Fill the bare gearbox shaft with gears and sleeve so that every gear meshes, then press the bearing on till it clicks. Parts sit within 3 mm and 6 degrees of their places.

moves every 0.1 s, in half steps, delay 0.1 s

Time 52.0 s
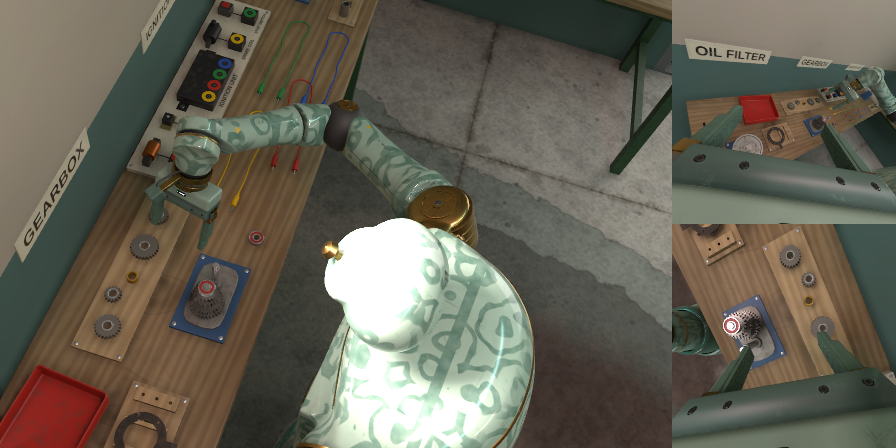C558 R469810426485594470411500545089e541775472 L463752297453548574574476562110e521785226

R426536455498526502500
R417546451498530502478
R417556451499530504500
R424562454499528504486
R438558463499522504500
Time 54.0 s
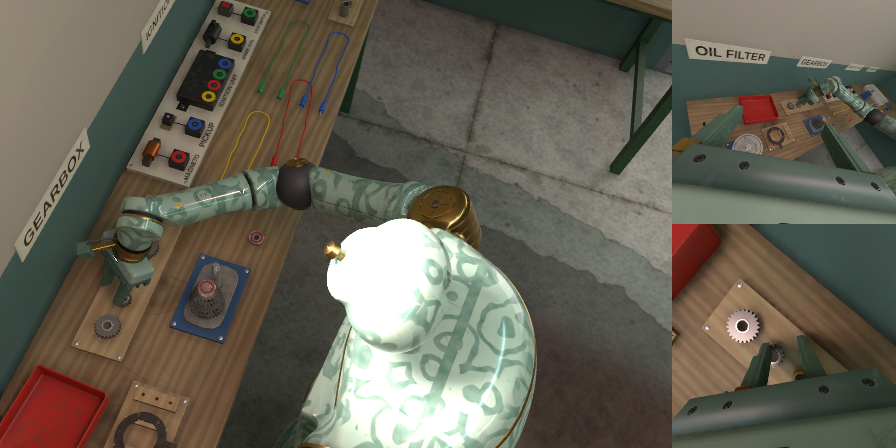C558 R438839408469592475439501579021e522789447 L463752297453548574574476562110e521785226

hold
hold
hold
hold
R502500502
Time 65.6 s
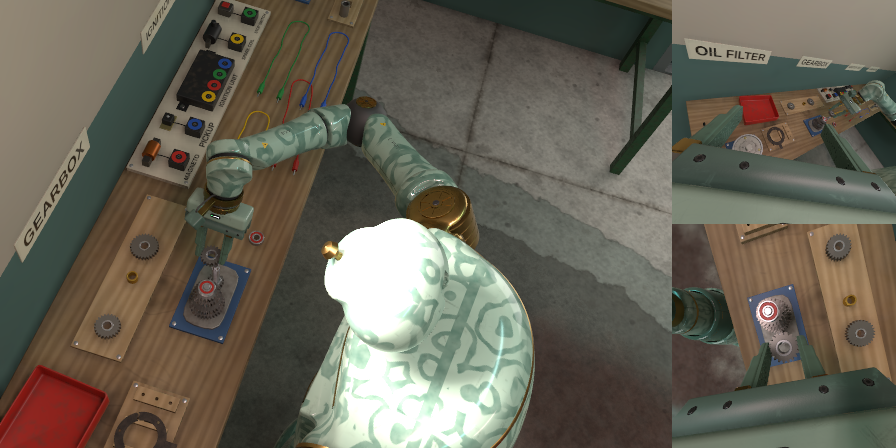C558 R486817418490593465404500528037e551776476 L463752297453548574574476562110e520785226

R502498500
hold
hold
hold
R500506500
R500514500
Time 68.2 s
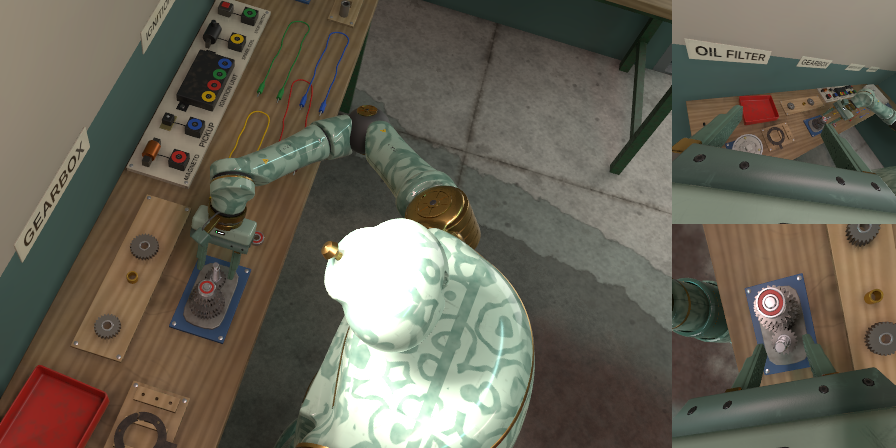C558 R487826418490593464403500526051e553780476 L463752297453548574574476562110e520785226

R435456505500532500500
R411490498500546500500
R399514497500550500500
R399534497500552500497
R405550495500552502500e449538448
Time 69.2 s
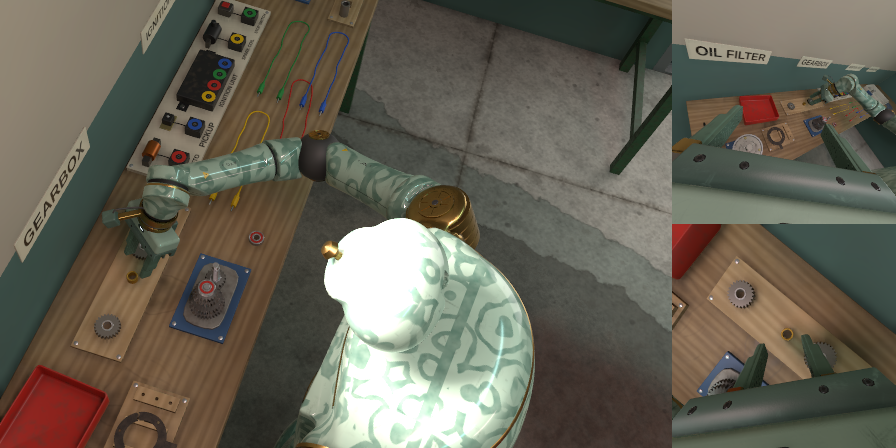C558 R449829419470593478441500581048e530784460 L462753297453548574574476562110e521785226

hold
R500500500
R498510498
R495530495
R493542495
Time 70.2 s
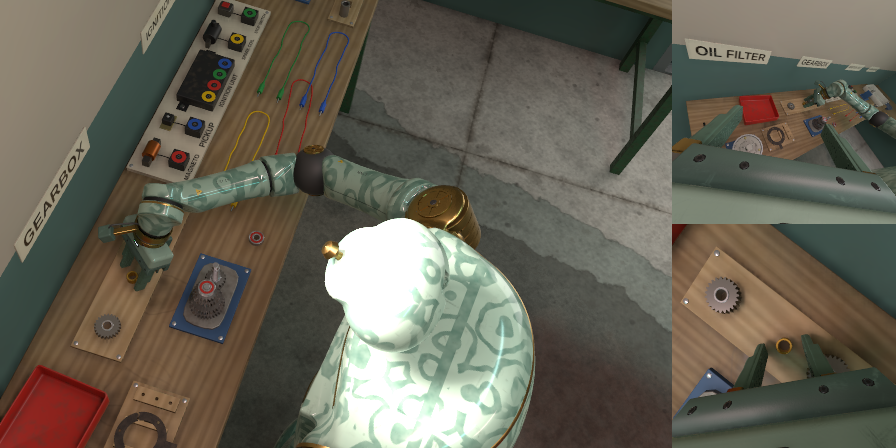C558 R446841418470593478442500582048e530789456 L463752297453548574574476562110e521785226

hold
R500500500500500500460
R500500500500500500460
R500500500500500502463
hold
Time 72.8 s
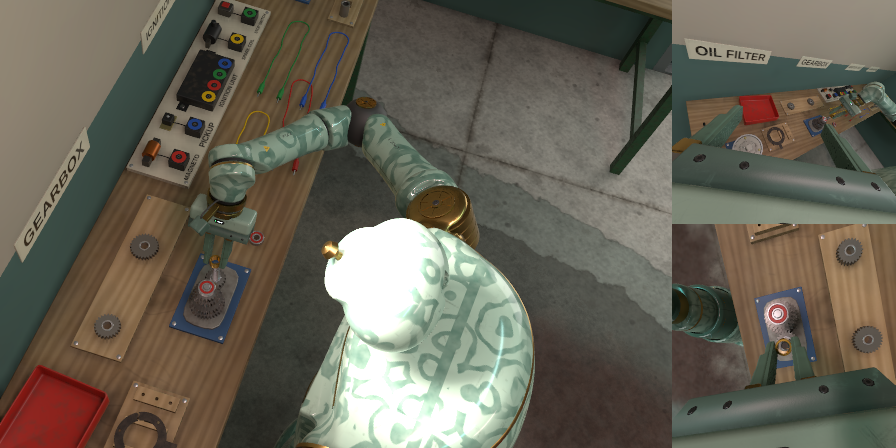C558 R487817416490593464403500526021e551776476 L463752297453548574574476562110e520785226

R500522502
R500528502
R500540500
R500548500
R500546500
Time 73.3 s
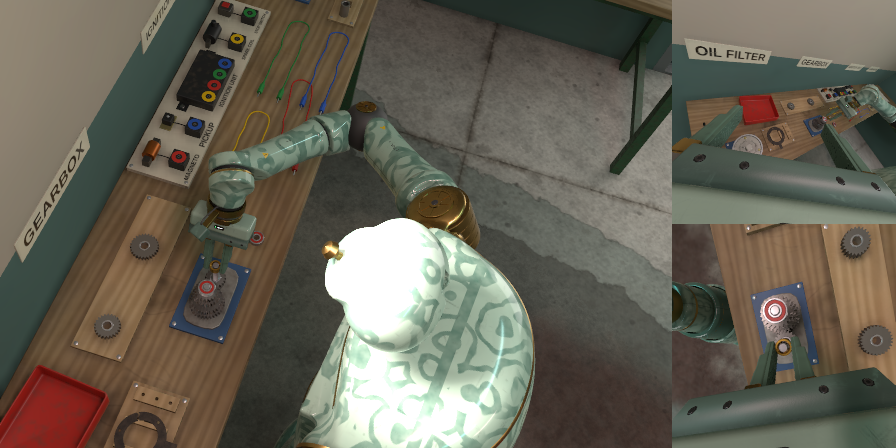C558 R487824417491593464403500526021e552779476 L463752297453548574574476562110e520785226

R500532500
R500518500
hold
hold
hold
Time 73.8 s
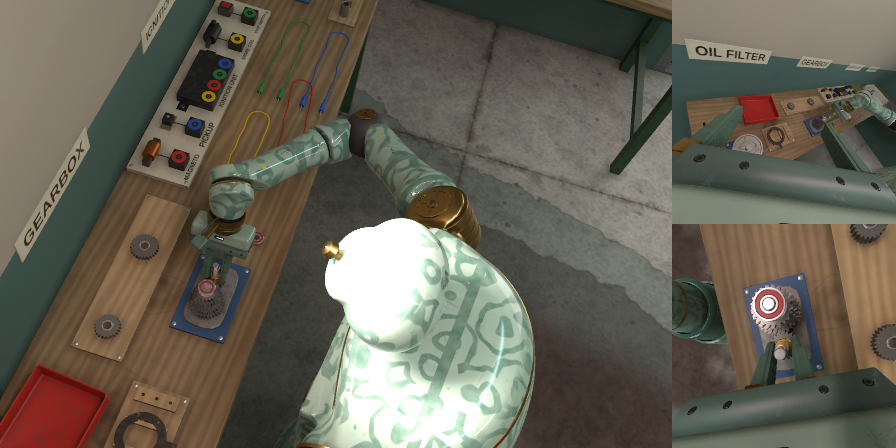C558 R487832416490593464403500526021e553782475 L463752297453548574574476562110e521785226

R500500500500500500515
hold
hold
R500498500
R501484504
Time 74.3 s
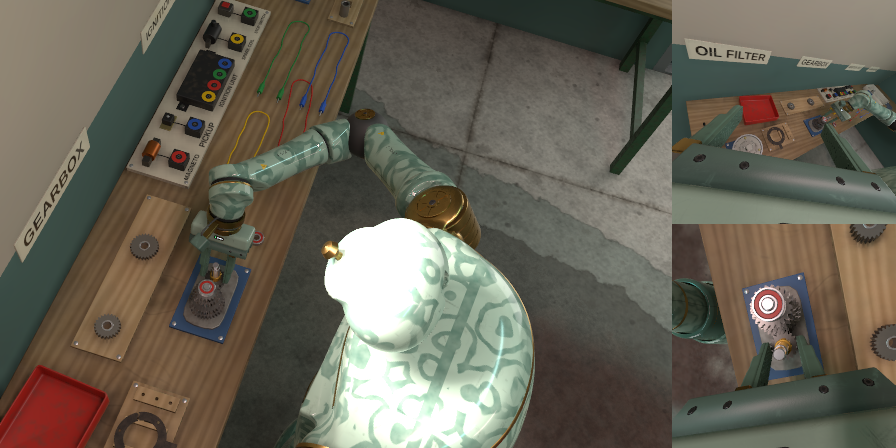C558 R487832416490593464403500526036e553782475 L463752297453548574574476562110e521785226

R502458508
R495436507500502500500
R482422500500508500500
R460436485500518500500
R432468464500530500500
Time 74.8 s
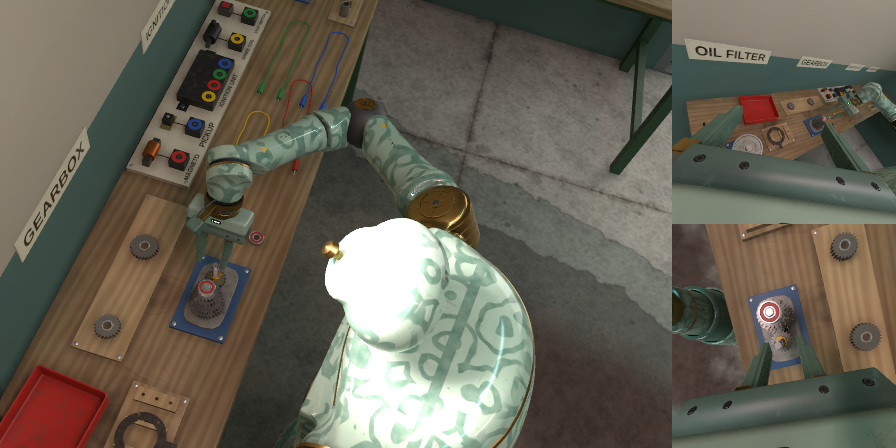C558 R484818417488593464405500530036e551777476 L463752297453548574574476562110e520785226

R415498452500536500507
R410516447500536502500e425528443
R412528448500534502518
R415536450500530502500
R415540450500528502511
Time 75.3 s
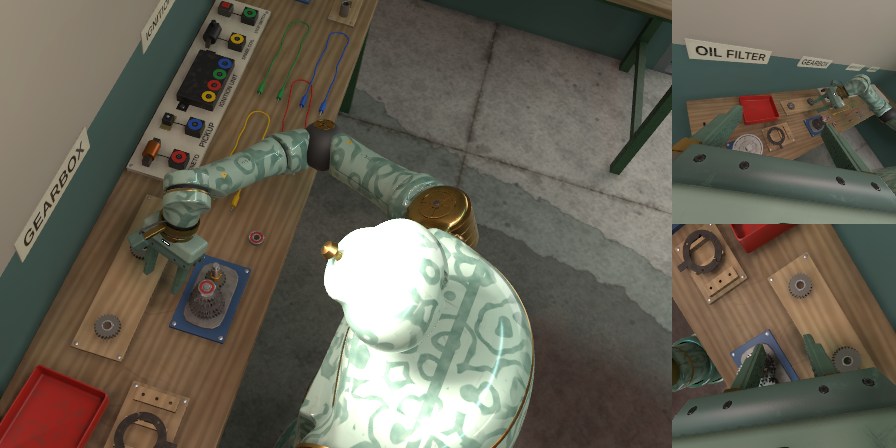C558 R461820404479593469419501558054e532780464 L463753297453548574574476562110e520785226

R417542451501528504500
R424538456501526504506
R439532465500522502500
R460522476500514502500
R483510489
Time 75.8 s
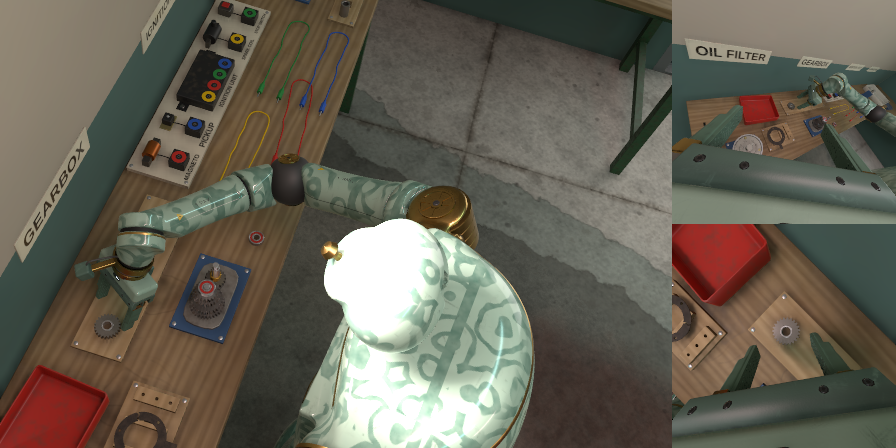C558 R442830393473593474434501575071e518784446 L462753297453548574574476562110e520785226

hold
hold
hold
R496520499500502500500
R493538495500504500500
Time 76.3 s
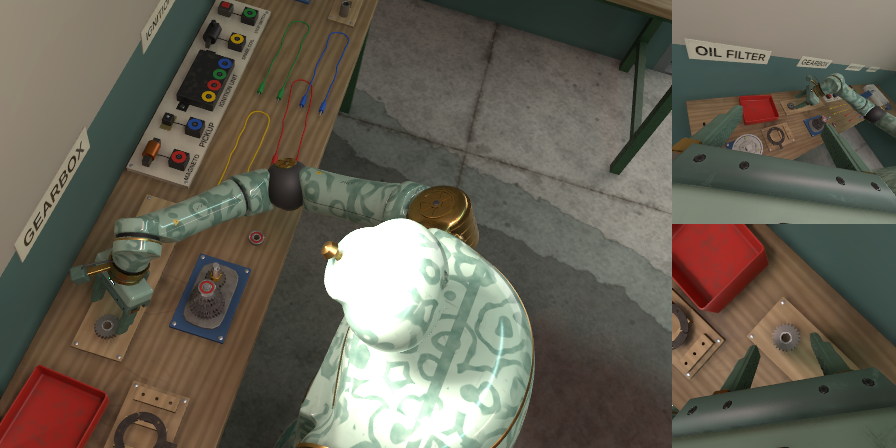C558 R440831392471592475434500576071e517785443 L463752297453548574574476562110e520785226

R493542495
R493536497e500506492
R498530498e499500496
R500522498e500500498
R500514498
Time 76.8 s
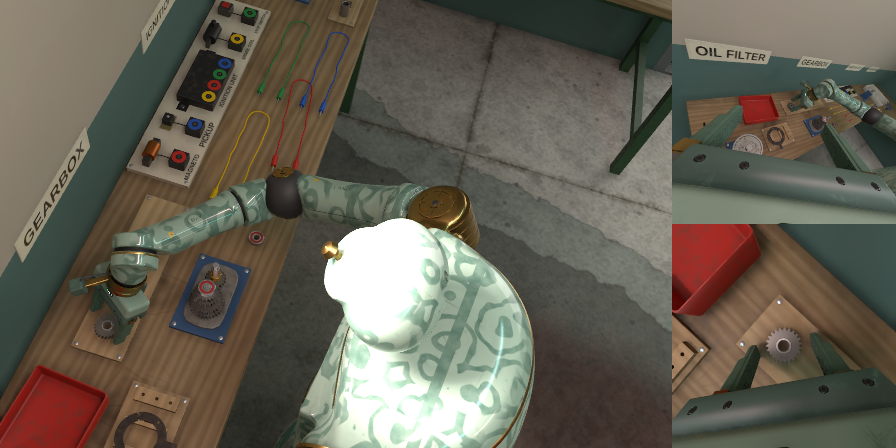C558 R439841391471593475436500577071e517787440 L462752297453548574574476562110e520785226

R500506500
hold
hold
R500500500500500500460
R500500500500500500460
R500500500500500502460
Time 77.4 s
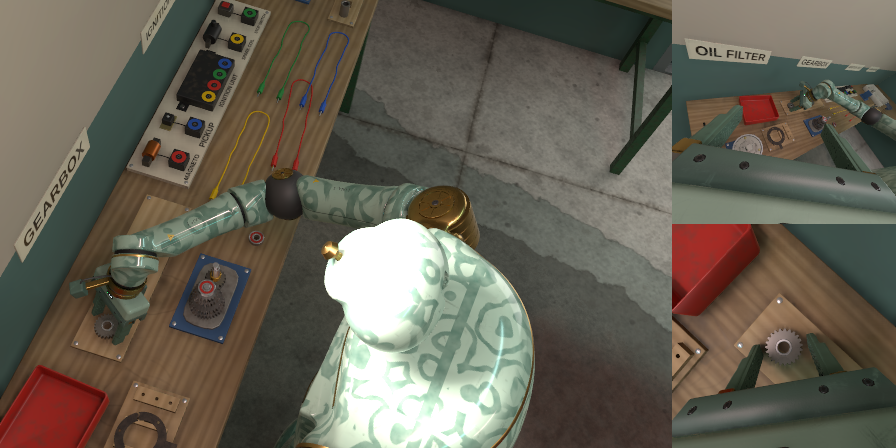C558 R439842391471592475436501577047e517788440 L463752297453548574574476562110e520785226

R500500502500500502490
R500500502500500500490
R500500500500500500490
R500500500
hold
hold
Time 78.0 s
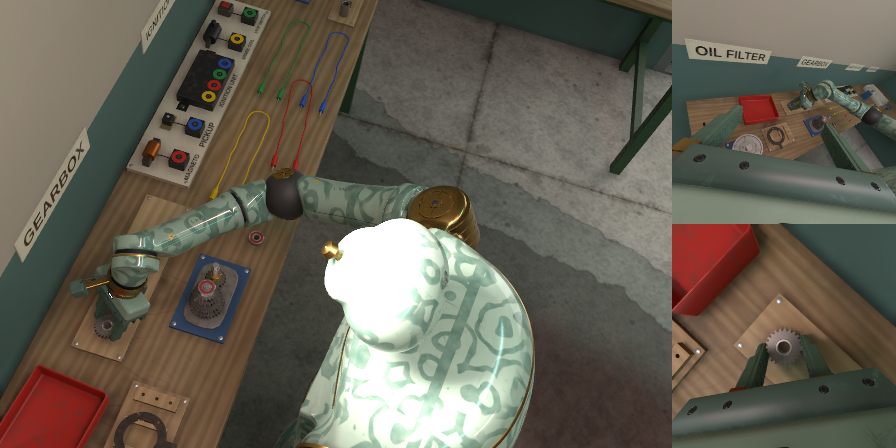C558 R439842391471592475436500577045e517788440 L463752297453548574574476562110e520785226

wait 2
R504476501
R512450506
R528430514500492500500
R546424522500482498500
R562432531500474498500
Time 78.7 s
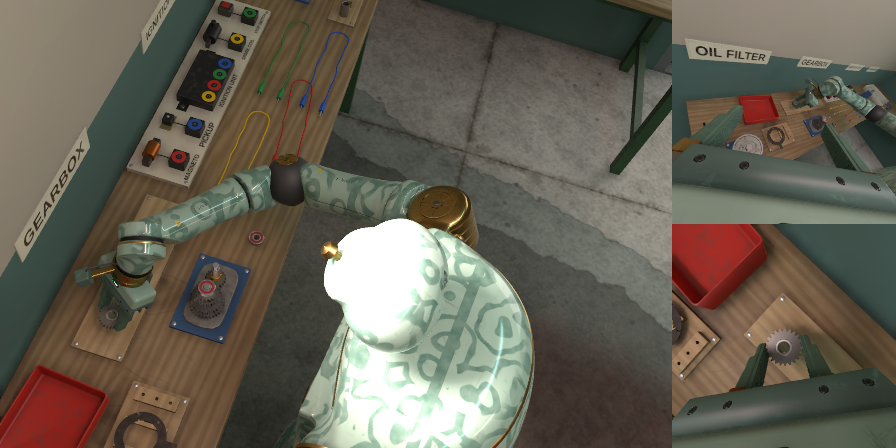C558 R443831393471592474433500574045e518784445 L462753297453548574574476562110e520785226

R573442539500470498500
R579450541500468498500
R581454541500468498500
R584466542500468498500
R588478545500468498500
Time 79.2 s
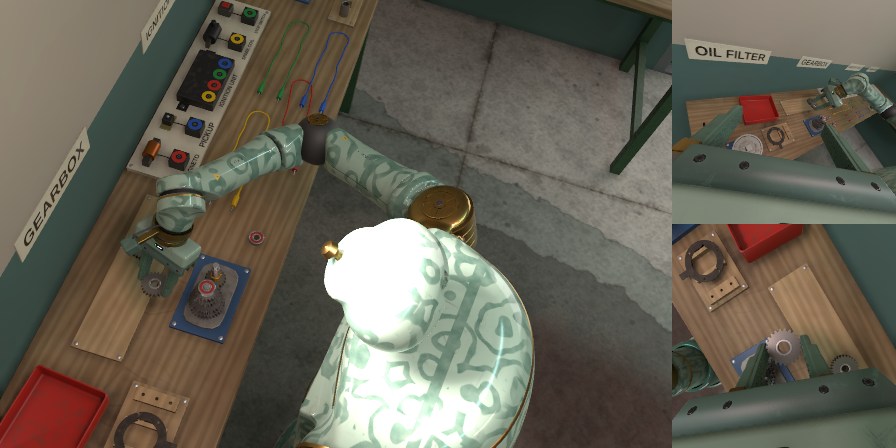C558 R463817404479592468415499553045e529776463 L463752297453548574574476562110e520785226

R591494547500468498500
R588506545499468496500e573498543
R574510538499474496500
R556508528500480498500
R530506516
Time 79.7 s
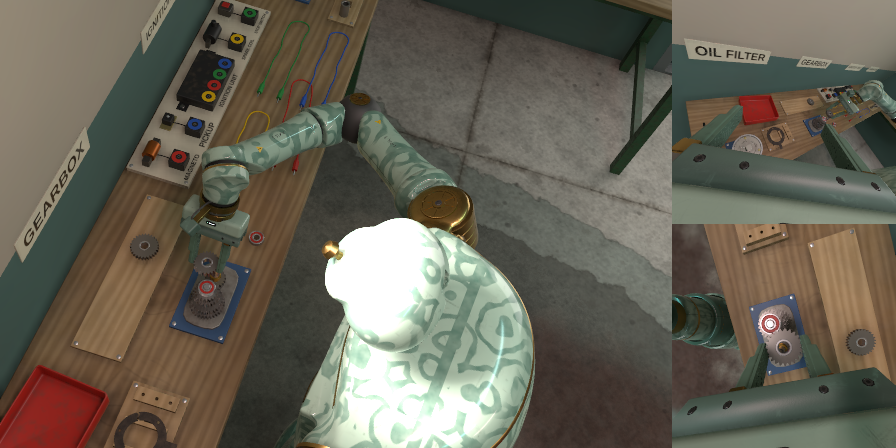C558 R485816415489592464404500529045e547773476 L463752297453548574574476562110e520785226

R509502504
hold
hold
R502506500
R502514502
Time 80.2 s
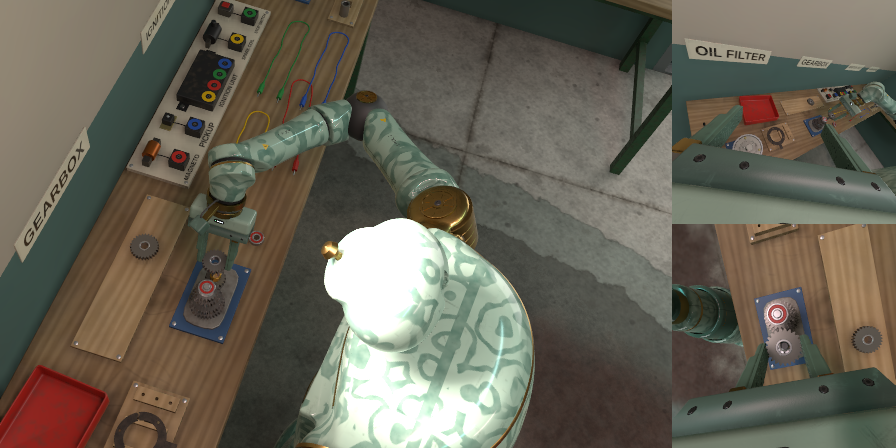C558 R487817416490593463403500526045e551773478 L462752297453548574574476562110e520785226

R500518502
R500522500
R500528500
R500532500
R500530500
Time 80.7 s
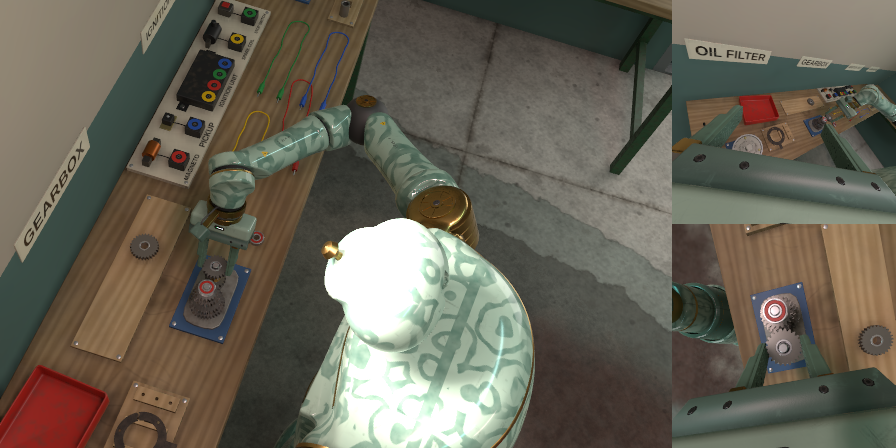C558 R487824416490593463403500526045e552775477 L463752297453548574574476562110e520785226

R500524500
R500514500
hold
hold
hold
R500500500500500500514
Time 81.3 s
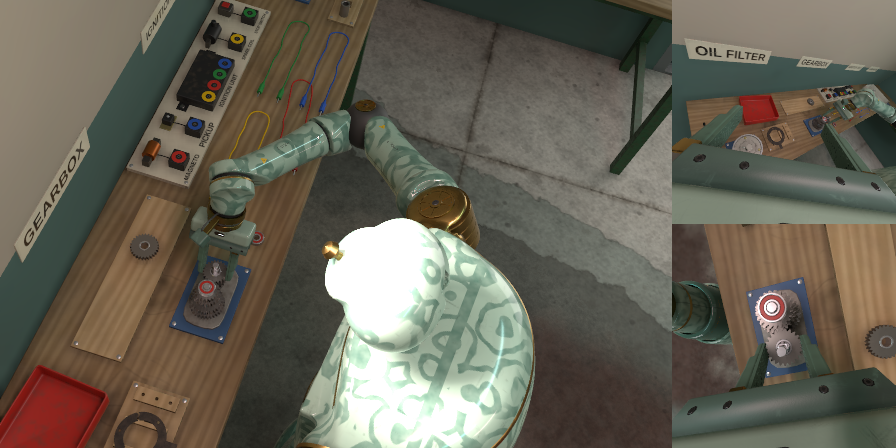C558 R487828416490592463403500526045e552778476 L463752297453548574574476562110e520785226

hold
hold
hold
R502486502
R502462508
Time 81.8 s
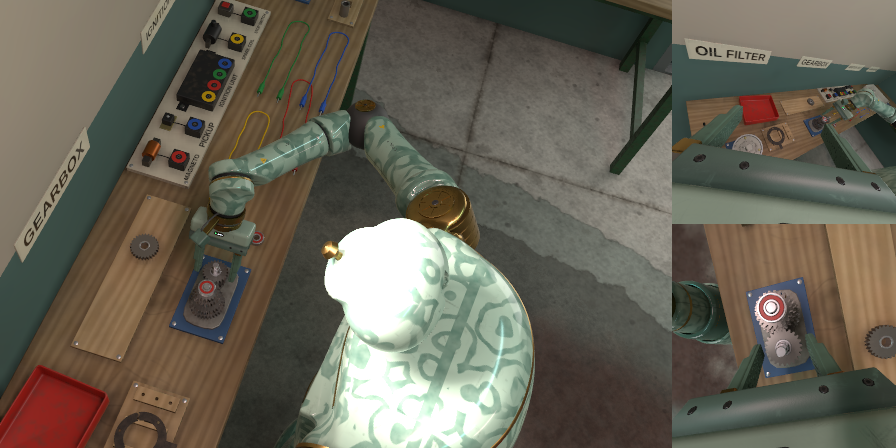C558 R487828416490592463403500526059e552778476 L463752297453548574574476562110e520785226

R493444516500504500500
R477438524500512500500
R452452532500524500500
R428480535500536500500
R416508538500542500506
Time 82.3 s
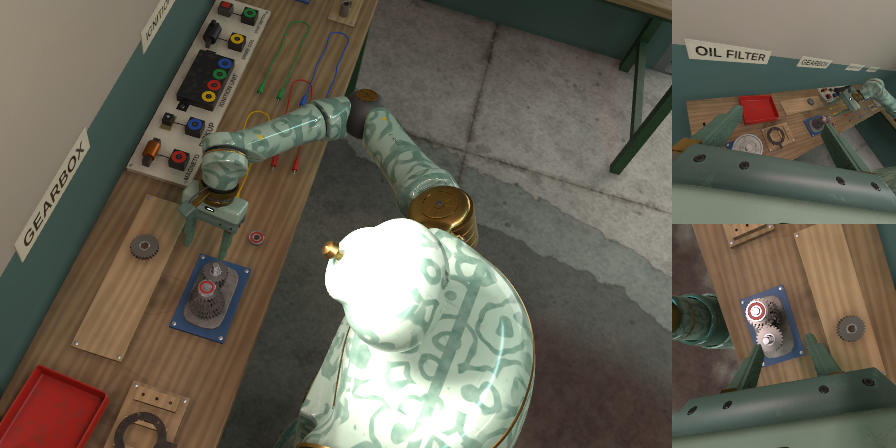C558 R480816423486593465408500538059e550772478 L463752297453548574574476562110e520785226

R415526540500546502500
R419540541502548502509
R423550540502548502500
R434552536502542502505
R449544528502534502500
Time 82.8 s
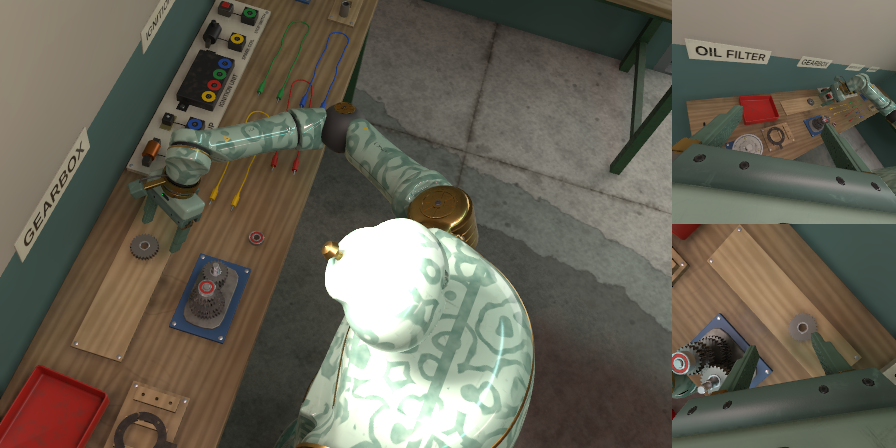C558 R458825433473593474432501573079e541776472 L463752297453548574574476562110e520785226

R467528518502522502500
hold
R498504500
hold
hold
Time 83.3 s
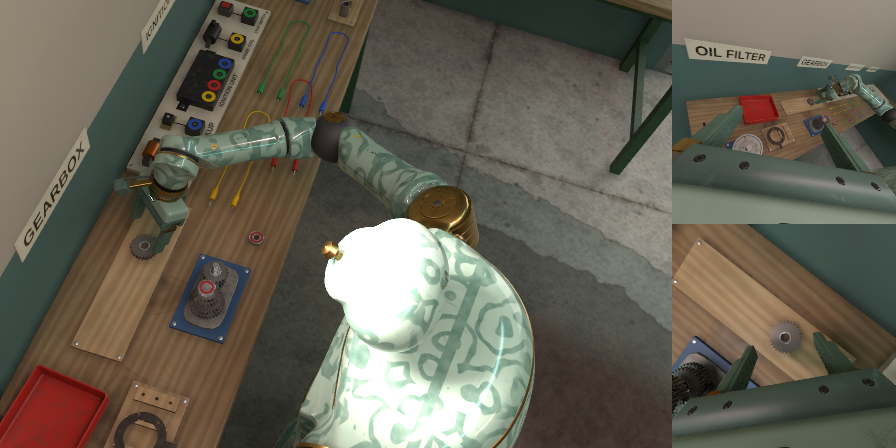C558 R452830436470593479442500582079e537779468 L463752297453548574574476562110e520785226

R498518498500504500500
R493538495500506500500
R493542495
R495536495500502500500
R495528497
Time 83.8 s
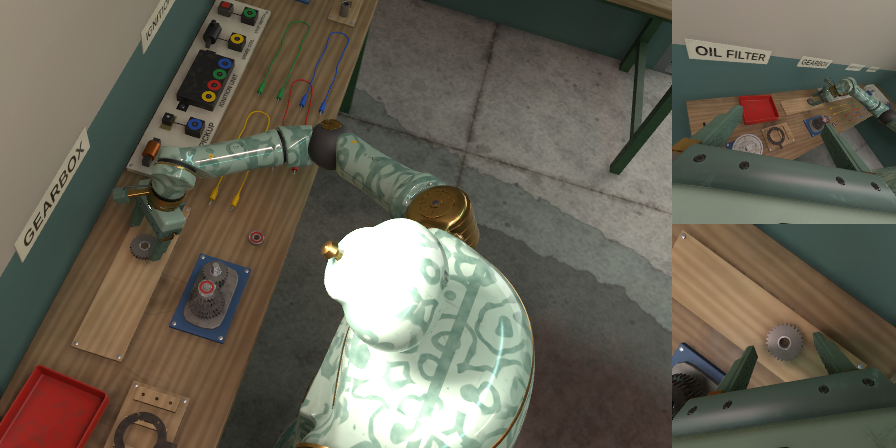C558 R450838436470593479444500583079e536782466 L462753297453548574574476562110e520785226

R498522498
R500514498
R500506500
R500502500
hold
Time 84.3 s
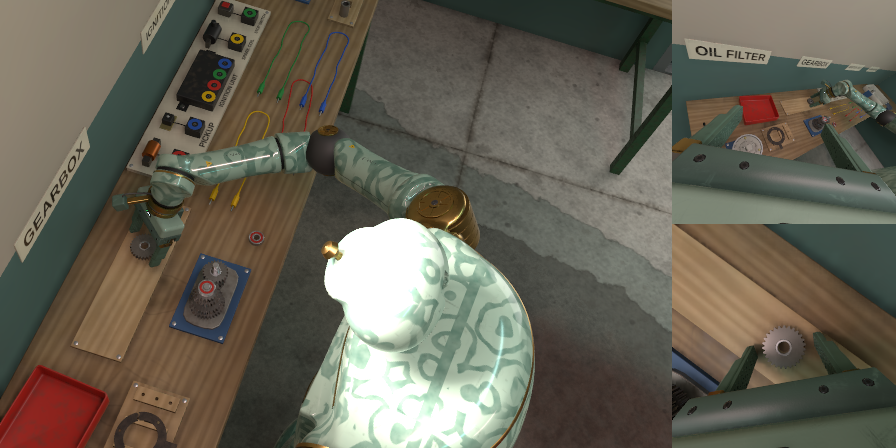C558 R450842435470593480445500583079e536784464 L463752297453548574574476562110e520785226

R502500500500500500460
R502500500500500500460
R500500500500500500460
R500500500500500502460
R500500500500500502490
R500500500500500500490
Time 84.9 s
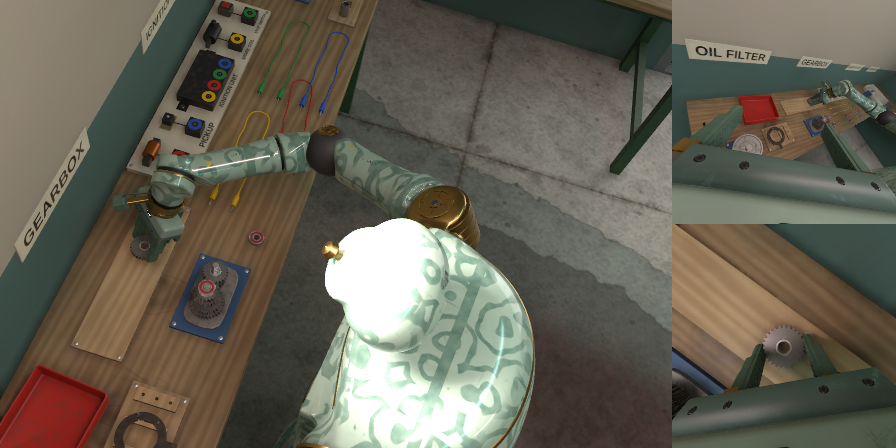C558 R450842435469593479445500583053e536785464 L463752297453548574574476562110e520785226

R500500500500500500490
hold
hold
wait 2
R504472499
R509442496500498500500
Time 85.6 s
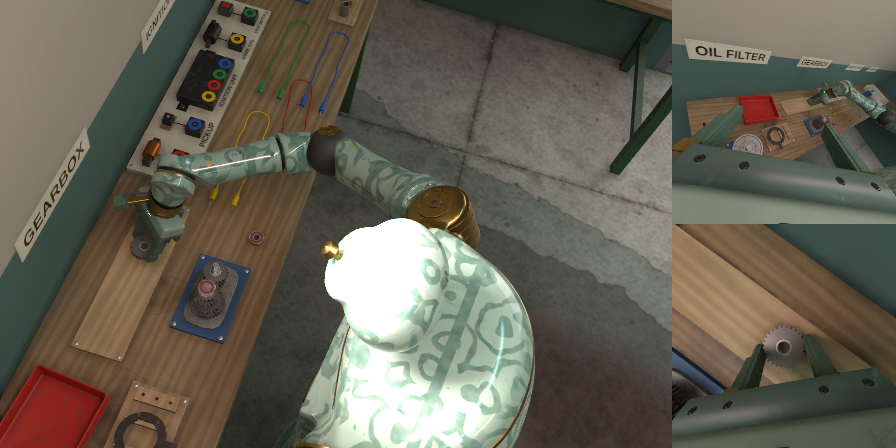C558 R450842435469593479445500583053e536785464 L463752297453548574574476562110e520785226

R522422489500486500500e509470521
R537418481500472500500
R549422474500460498500
R558432468500454498500
R570448463498452498500
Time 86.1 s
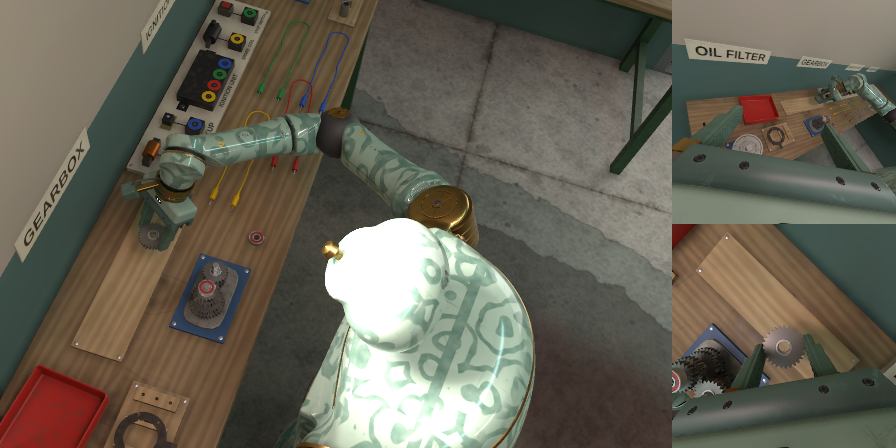C558 R457824431473593475430499572053e539776470 L463752297453548574574476562110e521785226

R579464461498452498500
R589484457500454498500
R592500452500458498500
R581508459500466498500
R563508469500476498500
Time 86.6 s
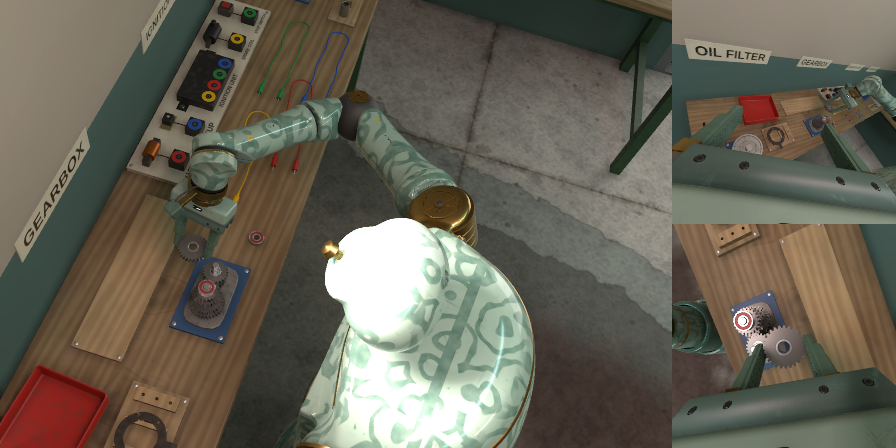C558 R479816420486593466407499537053e547771476 L463752297453548574574476562110e521785226

R535506482498486498500
hold
hold
hold
R502504502
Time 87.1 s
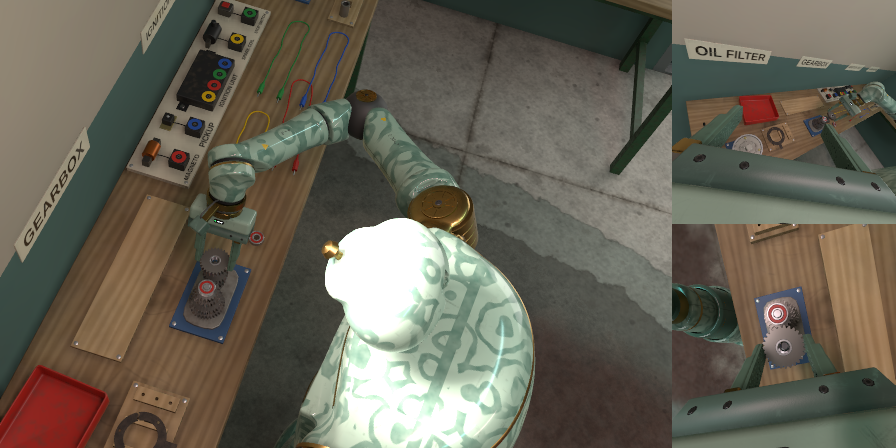C558 R487817416491593464403500526053e550772478 L462752297453548574574476562110e521785226

R502510502
R502516502
R500518500
R500518500
R500518500
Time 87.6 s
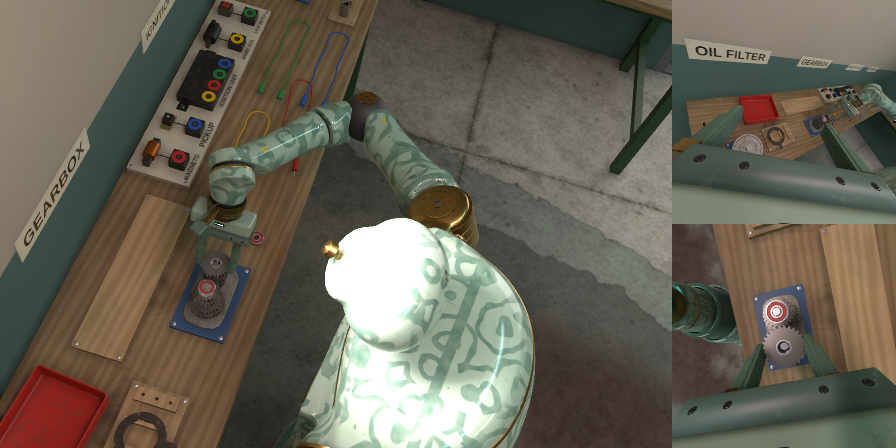C558 R487821416491593464403500526053e551774477 L463752297453548574574476562110e521785226

R500520502
R500518502
R500510500
hold
hold
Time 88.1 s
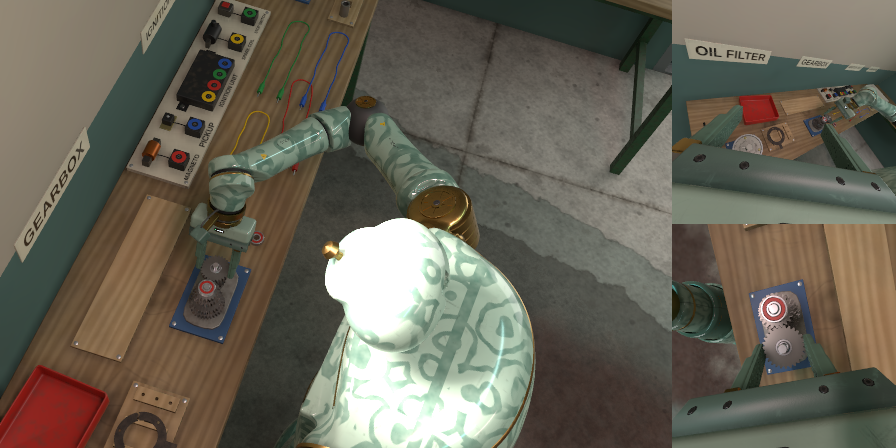C558 R487825416491593464403500526053e552776477 L463752297453548574574476562110e521785226

R500500500502500500514
hold
hold
hold
R503486503
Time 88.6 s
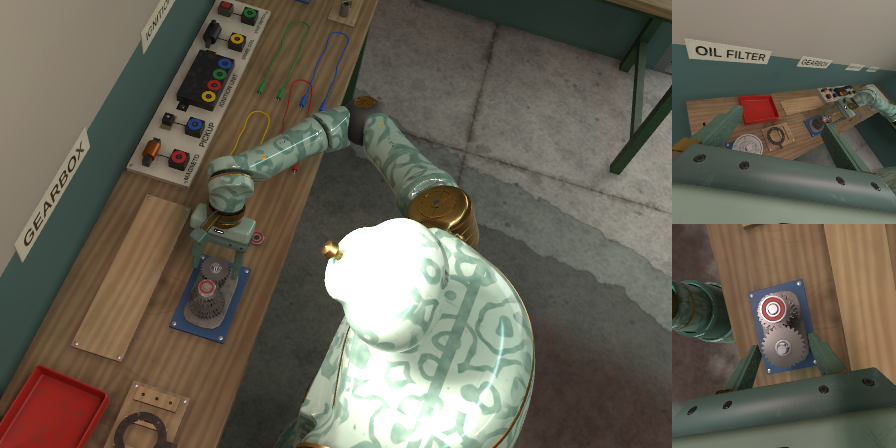C558 R487825416491593464403500526067e551776477 L462753297453548574574476562110e521785226

R506464509
R510452518500506500500
R515456529500516500500
R523470538500528500500
R529486545502538498500
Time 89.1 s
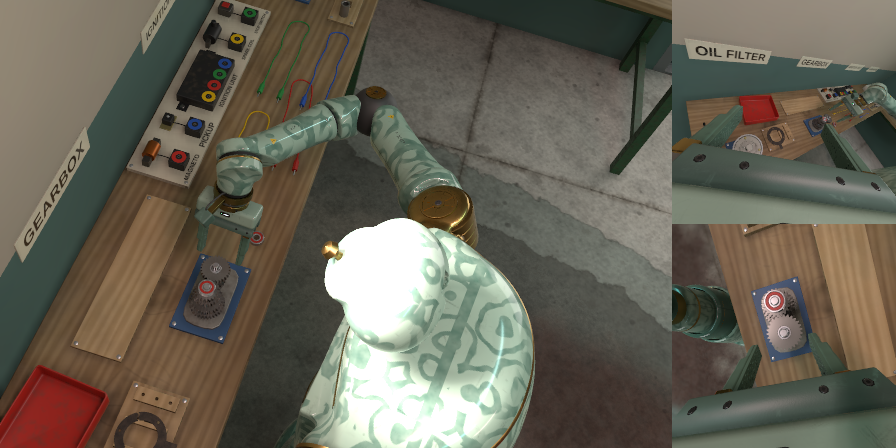C558 R490816422488593466406500534067e555771479 L462753297453548574574476562110e521785226

R534504550502544498500
R534516552502548498500
R534526552503548497497
R534536550504546499500
R534544548504546499497
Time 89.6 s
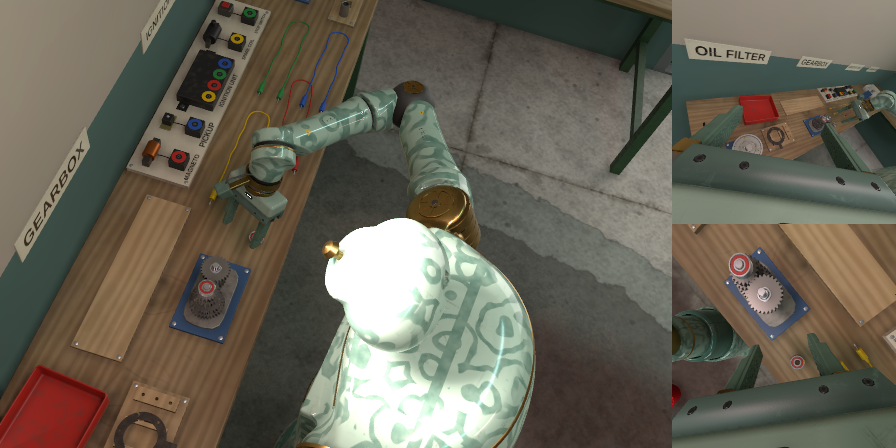C558 R499820435477594475428501570064e572769483 L463752297453548574574476562110e521785226

R534548548503548497500
R533548544502544498497
R529544538502538500500
R520530526502526500500
R509512510502512500500
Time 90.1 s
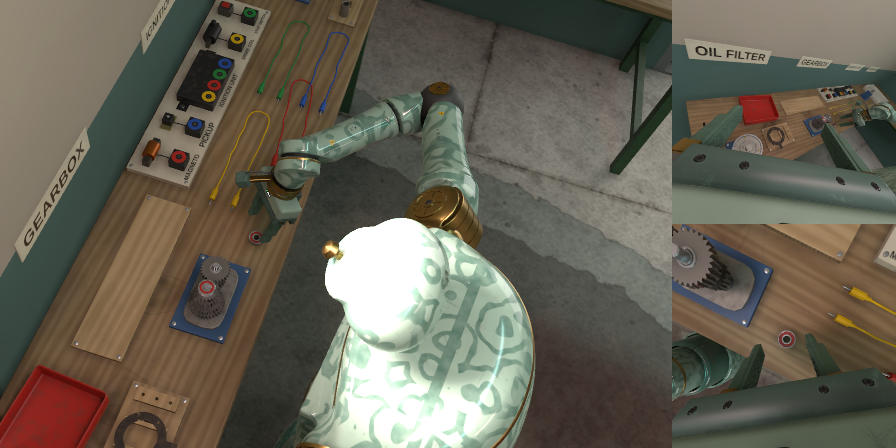C558 R507832446471595487461500592058e586768483 L463752297453548574574476562110e521785226

R502502502
R500500500
hold
R498510498
R495526495
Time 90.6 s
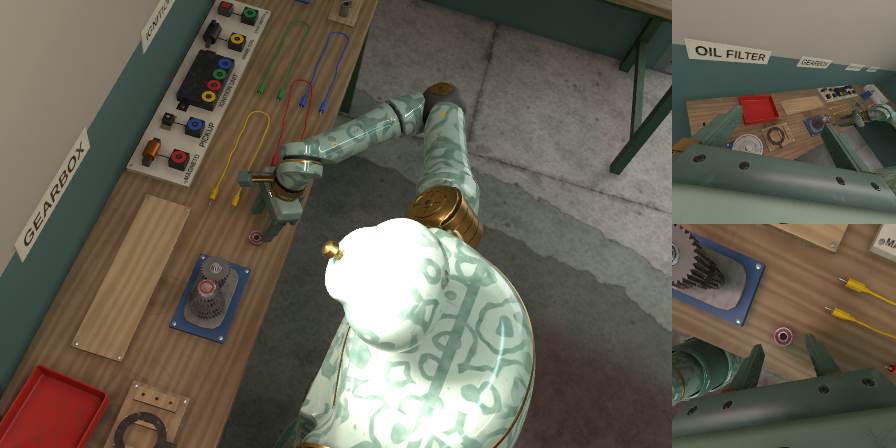C558 R507833447471595489464500593058e587768483 L463752297453548574574476562110e521785226

R492536494
R493536495
R495530497
R498524498
R500518500
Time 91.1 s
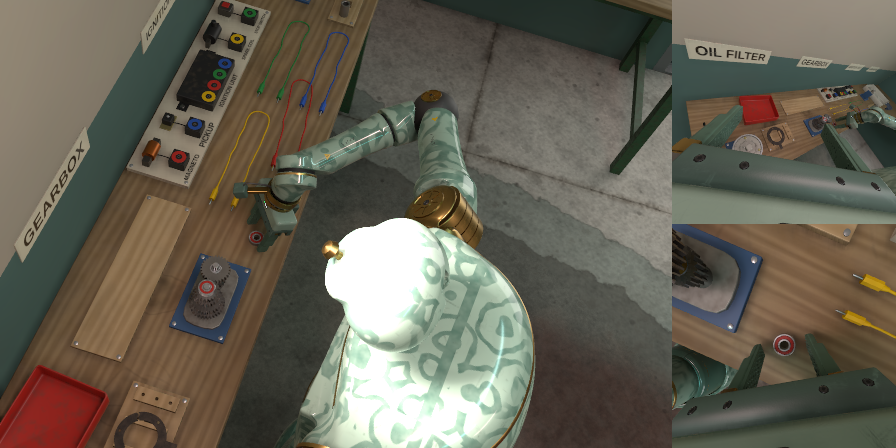C558 R506842446471595489464500593058e585773482 L463752297453548574574476562110e521785226

R500510498
hold
R500500500
R500500500500500500460
R500500500500500500460
R500500500500500500460
